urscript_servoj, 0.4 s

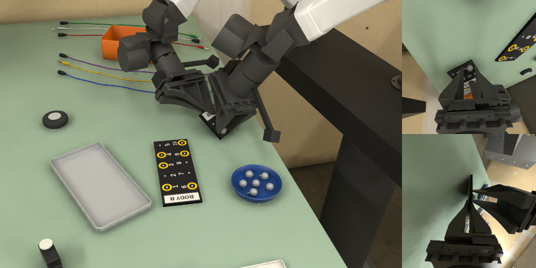R joints 12 53 74 50 30 -6, 448 -67 34, -16 85 -50, -25 45 86, 5. L joints 39 34 94 23 79 -43, 439 -10 25, 25 -45 -86, 97 14 21, 26. Camera 776 644 563, -32 -73 -60, -93 38 3
servoj([0.2133, 0.9299, 1.2838, 0.8740, 0.5192, -0.1039]) # right
rq_move(237) # right
servoj([0.6792, 0.5892, 1.6427, 0.3986, 1.3775, -0.7529]) # left
rq_move(167) # left

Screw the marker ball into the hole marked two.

rq_move(255) # right
servoj([0.6023, 0.6411, 1.5534, 0.4492, 1.3456, -0.0091]) # left
rq_move(168) # left
